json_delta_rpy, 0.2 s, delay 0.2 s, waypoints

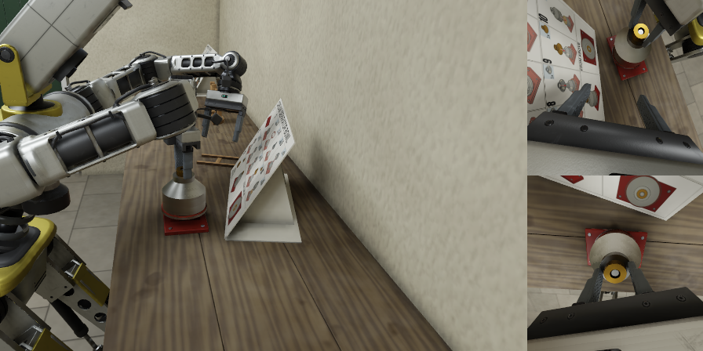R 306 163 140, 0 0 -100, 47 -88 0, 46. L 394 301 190, -16 -45 -88, -94 35 -1, 83. Base. Camera 423 -793 561, 8 91 -41, 100 -6 6

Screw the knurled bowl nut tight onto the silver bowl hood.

{"right": {"position": {"x": 0.6, "y": 0.1, "z": 0.4}, "rotation": {"roll": 0.0, "pitch": 0.0, "yaw": -49.3}, "grip": 0.21}, "left": {"position": {"x": -0.3, "y": -0.3, "z": 0.5}}, "base": {"forward": -0.2, "left": 0.0, "turn_left": 0.0}}
